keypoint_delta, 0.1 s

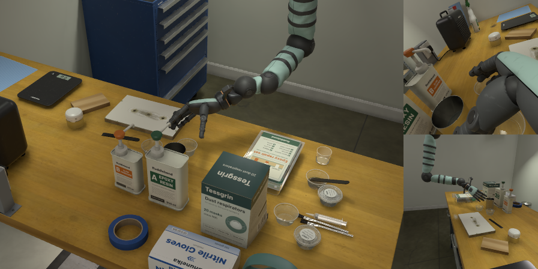R -40 961 1268, -43 54 -73, -86 0 51, 96, tips 15 -12 123, 26 105 124, 5 106 125, -16 106 122, -40 102 103. Base. Camera 1093, 1 61 79, 100 -1 0

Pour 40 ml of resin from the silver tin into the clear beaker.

R500500500500500500500500501
